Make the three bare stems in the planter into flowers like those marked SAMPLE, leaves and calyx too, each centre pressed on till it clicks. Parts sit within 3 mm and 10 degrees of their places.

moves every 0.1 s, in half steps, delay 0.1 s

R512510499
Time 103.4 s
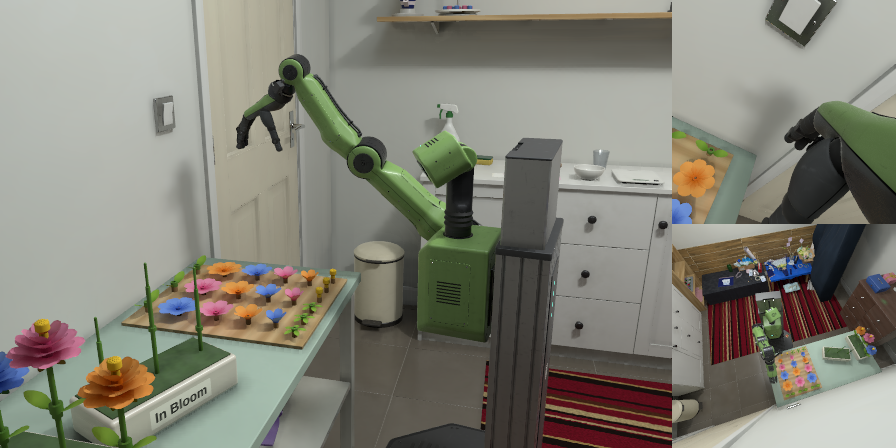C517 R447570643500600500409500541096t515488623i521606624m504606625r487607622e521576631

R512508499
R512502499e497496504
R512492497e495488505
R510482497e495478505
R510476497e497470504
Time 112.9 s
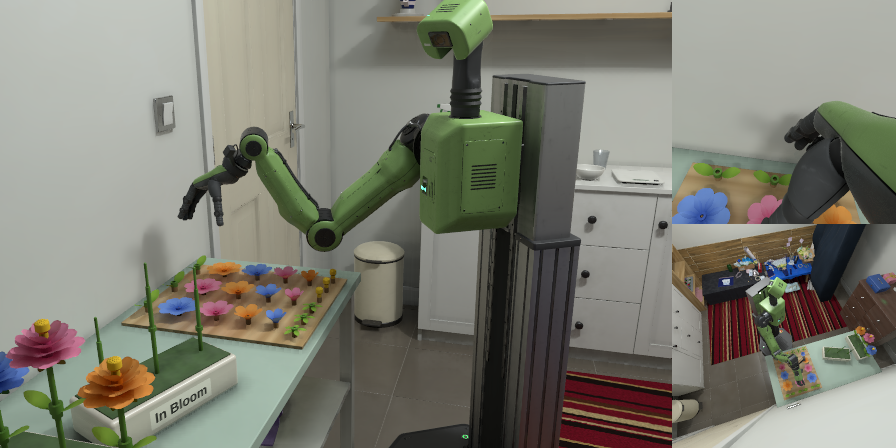C517 R415606592483593467411500546096t515488623i521606624m504606625r487607622e491619613

R503500508 B500499522
B500499509
R503500510500502500500
hold
hold
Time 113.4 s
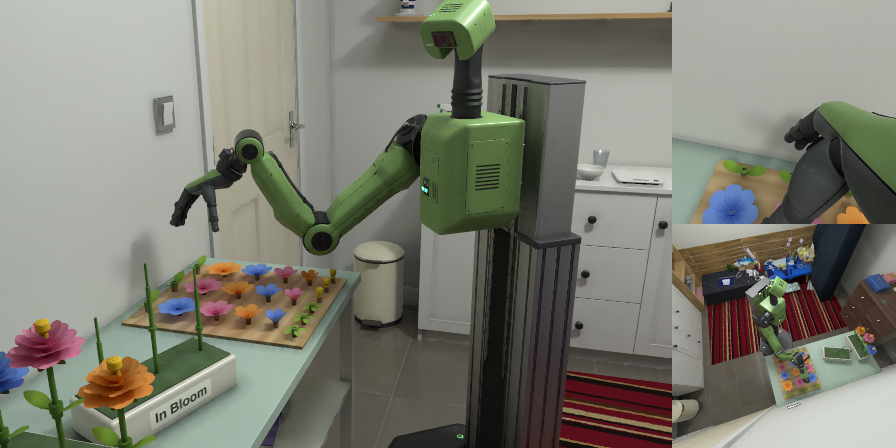C517 R415606586484593466410500543096t515488623i521606624m504606625r487607622e490619610

hold
R503500506500500500500 B500500500
Ri499500500m500493500r500499500
Ri497500500m500467494r500480501
Ri495500500m501445473r501448487
Ri495500500m502449457r502437457
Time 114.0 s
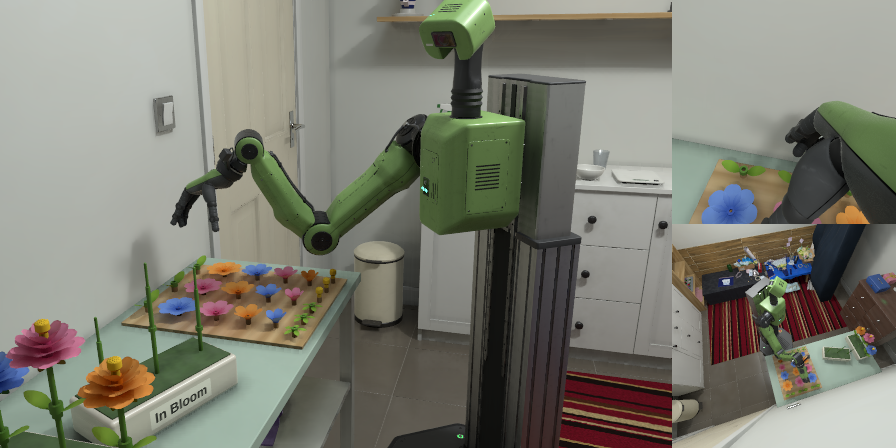C517 R415606586484593466410500543085t515488623i518605624m504571618r488582621e490619610

Rm502472461r502458447
Rm501492478r502486461
Rm500497492r501498486
Rm500500494r500500495
hold
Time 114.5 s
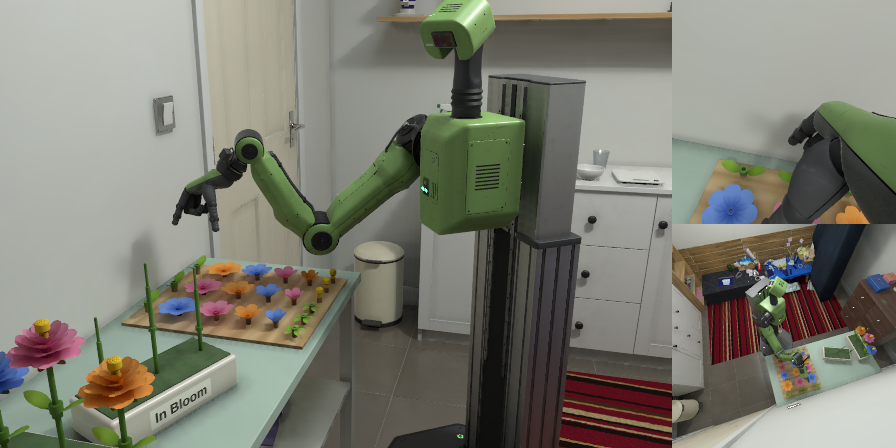C517 R415606586484593466410500543071t515488623i515605624m506543578r490539569e490619610

Rt500502501i500494502
R499504506t500511502i500484502
R491508507t500512501i500484501
R481514506t500513501i500489500
R472520503t500508500i500491499
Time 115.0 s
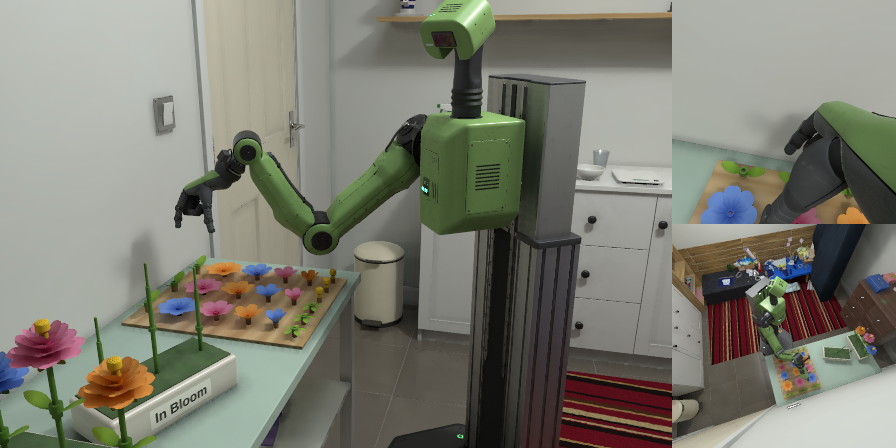C517 R413607586484593467410500543052t515499626i515588625m506544574r490540567e490619610

R464532500500498500500i500488500
R455540497t500503498i500488500
R451548498t500509499i500488500
R449552498500498502500t500511500i500489500
R451558498500498502500t500512500i500495500
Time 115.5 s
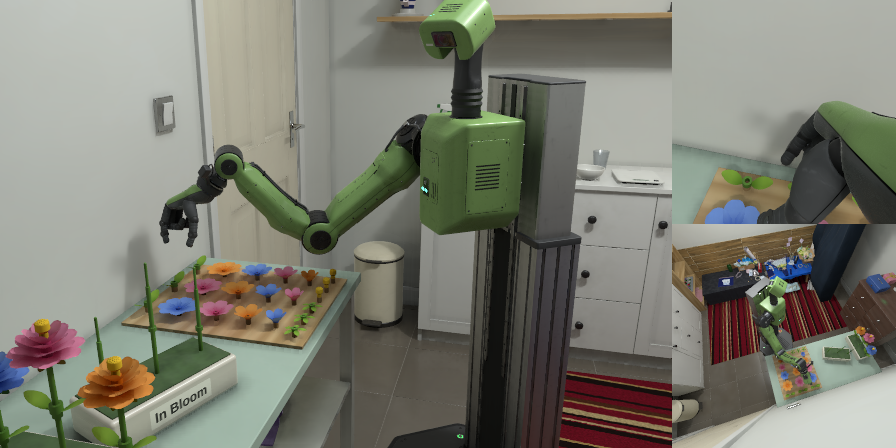C517 R401617584485593466409501542031t515511624i515571625m506544574r490540567e489618609

R455560497500498502500t500511500i500496500
R462562499500498502500t500510500
R466558502t500501500i500497500
R474552503t501512497i502484496m500500499r500501498
R480542504498500502500t500504500i500499500m500500501r500500499
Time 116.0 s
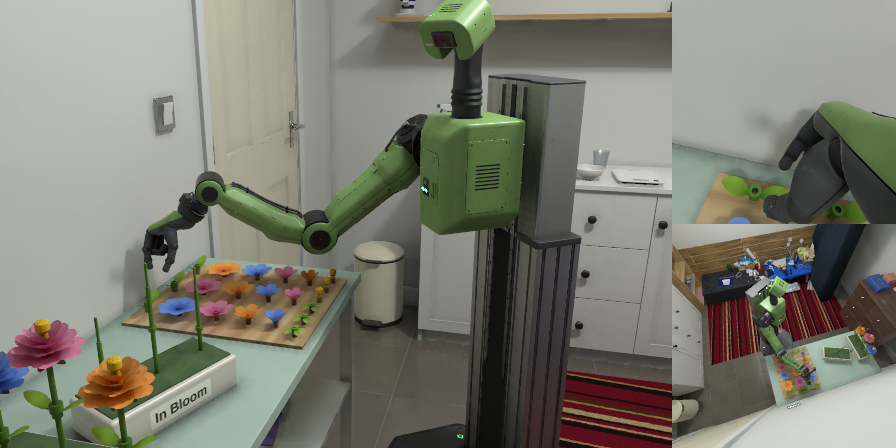C517 R391631582486593466408500540019t515522624i516567625m506544574r490540567e489618608

R489532505m500500501
R495522505500498500500t500504500i500499500m500499500
R499512506t499500500i499503500m500499500
hold
Ri499505501
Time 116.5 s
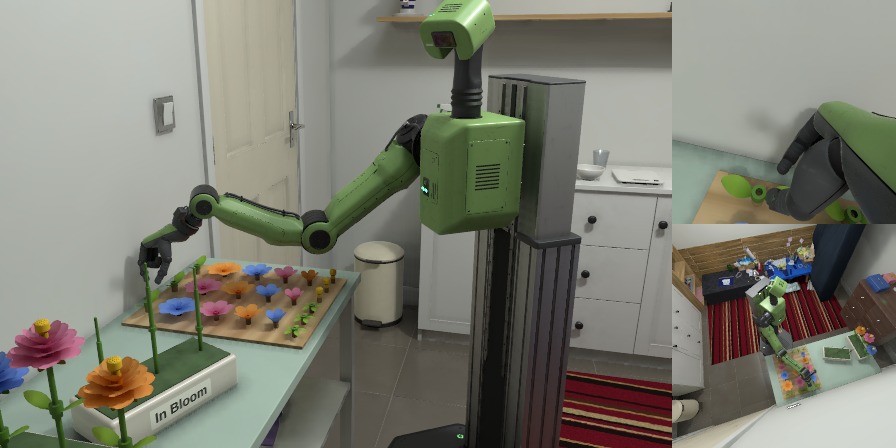C517 R388638582486593466408500540009t515529624i516563625m506543574r490540566e488617607

Rm500501500
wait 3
R505498507
hold
hold
R500506502
R498514496500498500500
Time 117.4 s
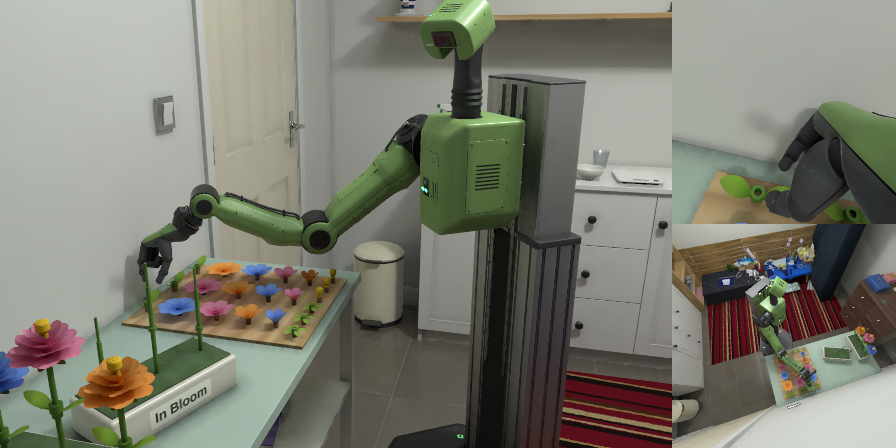C517 R388638582486593466408500540013t515527624i515567626m506544574r490540566e488617607

R495522491500496500500
R494528487500494502500
R496530486
R499530490500496500500
R502528498
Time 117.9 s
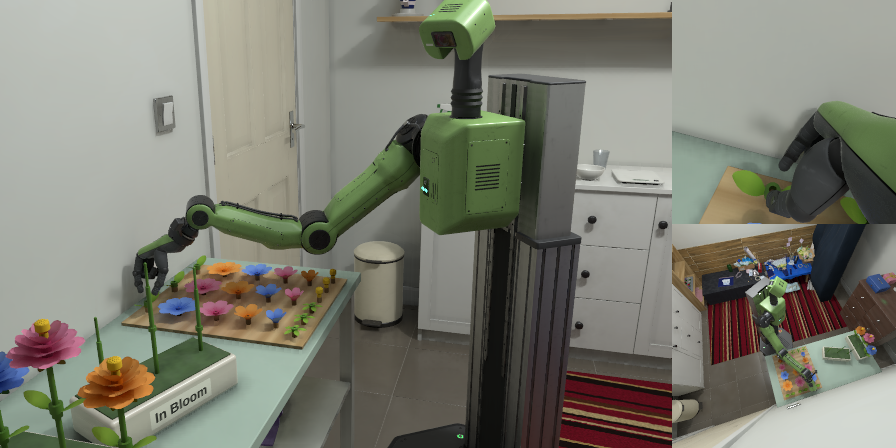C517 R386645578487593465407500536013t515527624i515567626m506544574r490540566e488617605

R502526504
R505524505
R505520505
R505512505
R505504505
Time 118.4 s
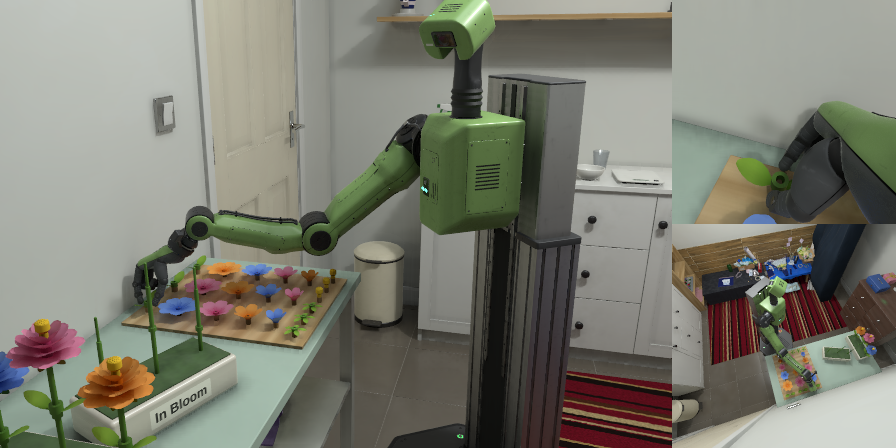C517 R385650577487593465406500535013t515527624i515567626m506544574r490540566e489617604

hold
Rt500503500i500495500
Rt500504500
Ri500494500
Rt500504501i500496500
hold
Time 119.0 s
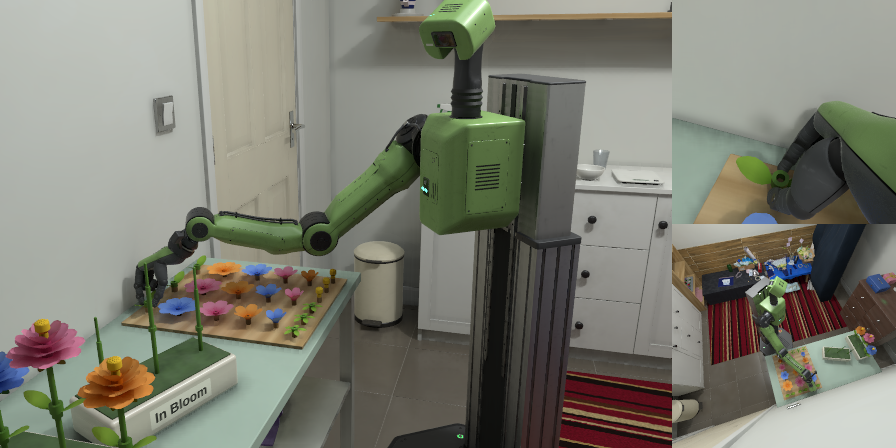C517 R385651577487593465406500535008t515530624i515562626m506544574r490540566e489618605

Rt500501500
Rt501503498i501494498m500500499
Rm500500497r500500497
R505498505
R505492505t500504499m500500497r500500497
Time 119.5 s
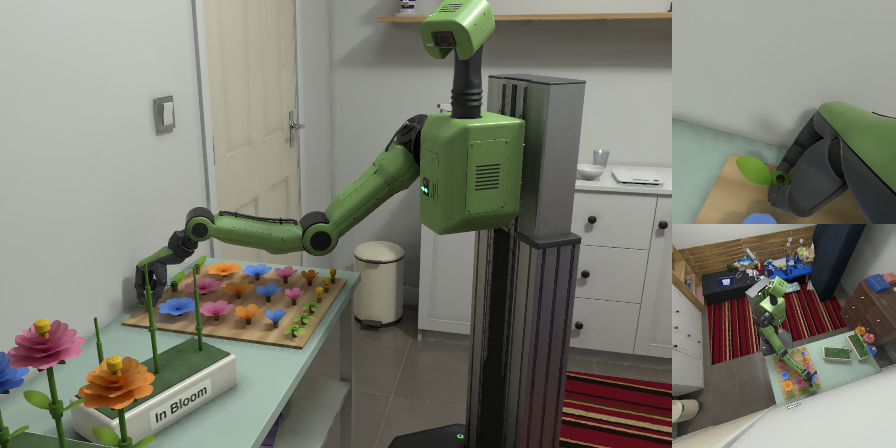C517 R385651577487593465406500535005t515532624i516559625m506544573r490540565e489618605

R505484505i501495499m500500497r500501497
R505476505m500500497
R505470505m500500497r500501498
R505458505
R504442503
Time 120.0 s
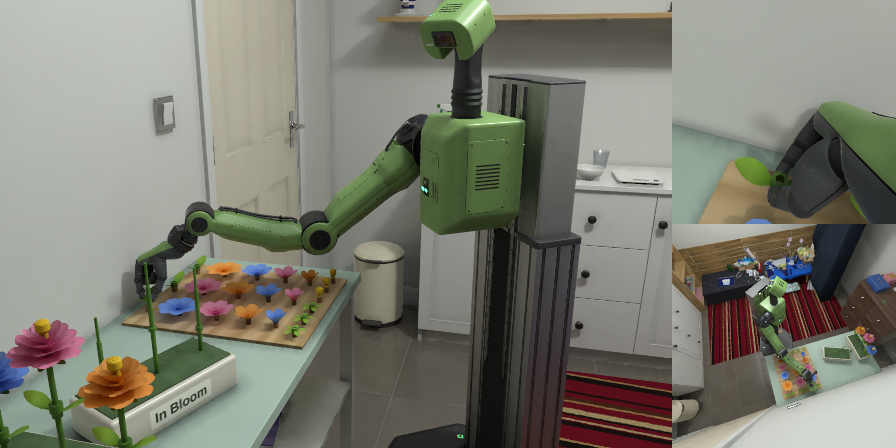C517 R385646577487593465407500536005t515532624i516559626m506544568r490541560e488616605

R504422500
R503406496500498500500
R507394493
R511390495500498500500
R517390494500498500500
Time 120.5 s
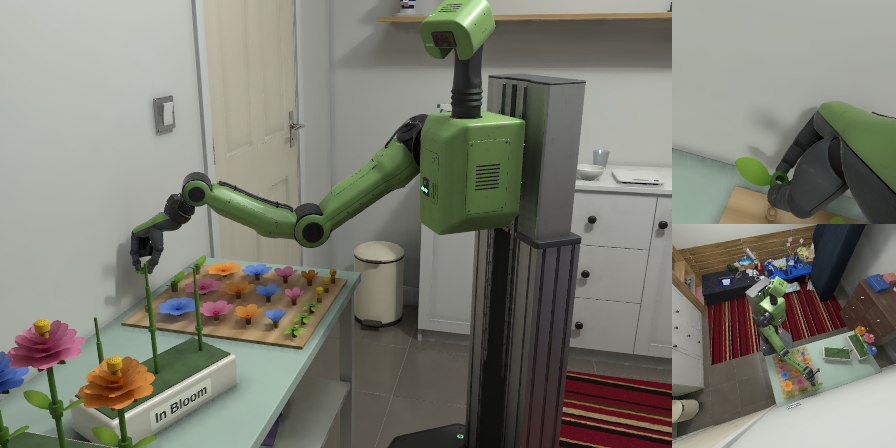C517 R386626576487593465406500535005t515532624i516559626m506544568r490541560e484611603

R522390495500496500500
R526392497500496500500
R530392498500496500500
R534398500
R538404499500496500500
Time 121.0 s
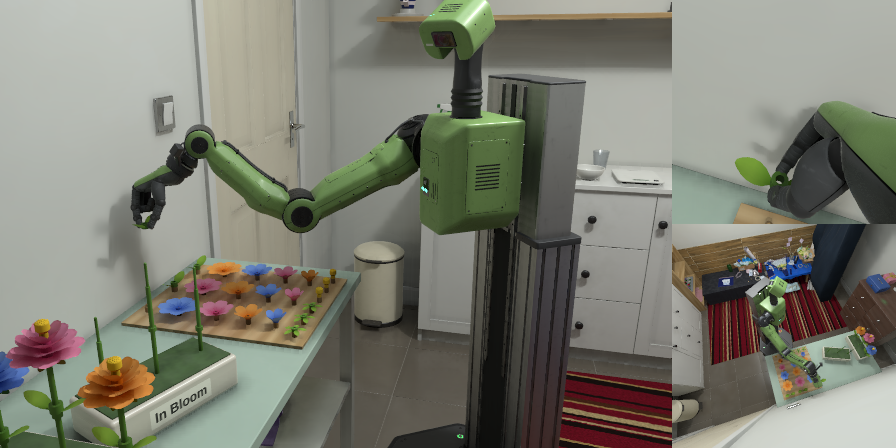C517 R390598574488593465405500533005t515532624i516559626m506544568r490541560e478600600

R536418502
R533434504
R525452505500498498500
R519468504
R510486503
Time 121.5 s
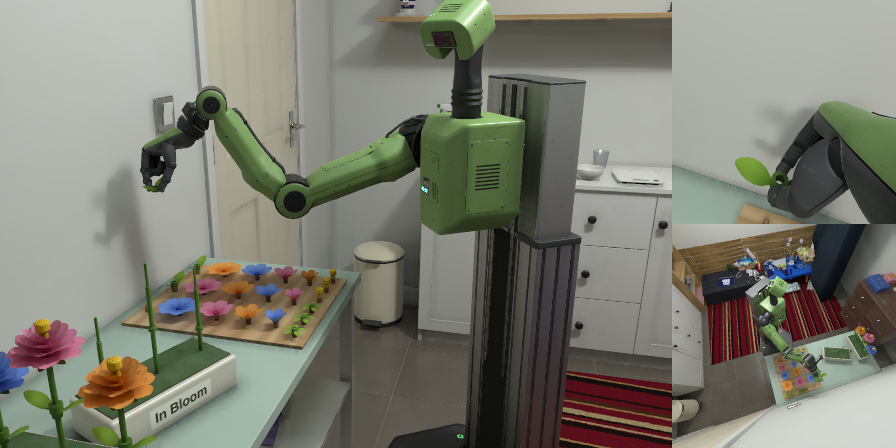C517 R399578573489593465405500530005t515532624i516559626m506544568r490541560e474590598

R506496503
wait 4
R502502504
hold
Rt501505499m500500499r500501499
hold
hold
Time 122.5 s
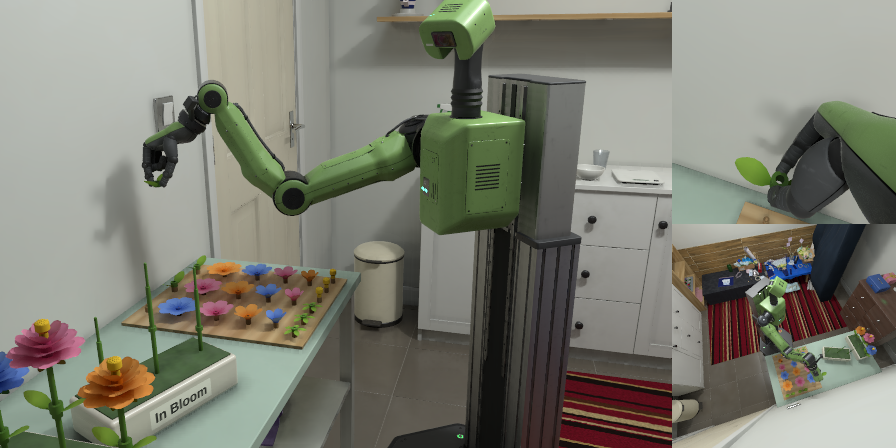C517 R399577573489593465405500530005t515532624i516559626m506544567r490542559e474589598

B500500499
B500500495
B500500489
B500500482
B500500476
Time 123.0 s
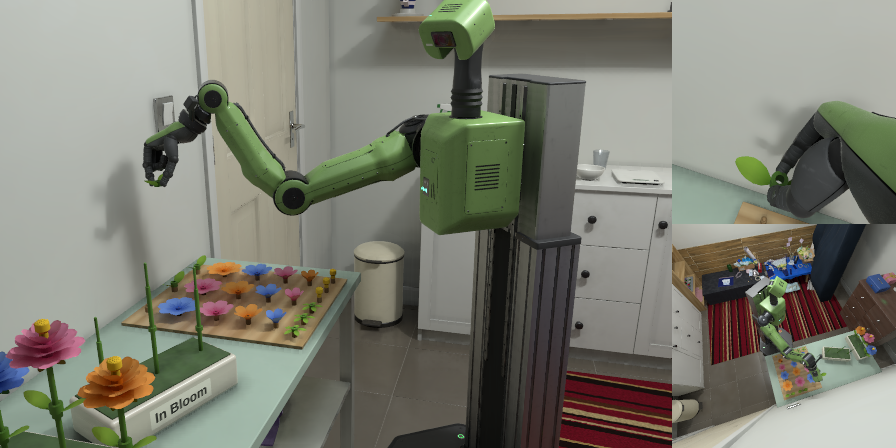C517 R399577575489593465405500531005t516532624i516559626m506544567r490542559e475590599

B500500470
B500500464
R505500505 B500500458
R505500507 B500500453
B500500448
